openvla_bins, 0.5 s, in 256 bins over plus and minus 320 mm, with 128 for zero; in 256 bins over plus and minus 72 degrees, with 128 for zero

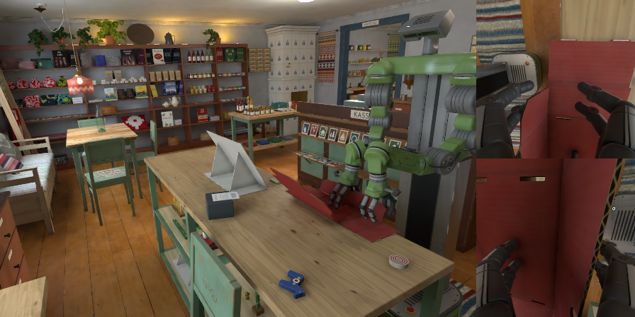R 480 207 1351, -14 97 17, 86 4 51, 119, tips 18 -67 146, 18 67 147, -18 68 147, -18 -68 146. L 545 221 1165, 14 95 29, -90 25 -37, 66, tips 18 41 142, 18 -41 142, -18 -41 143, -18 41 143. Base. Camera 607, -5 -96 -29

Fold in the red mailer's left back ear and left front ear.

128 128 128 128 128 128 231 128 128 128 128 128 128 128 128 128 128 128 128 104 121 144 139 123 142 133 128 128 128 128 128 128 128 128 128 128 128 128 128 128 128
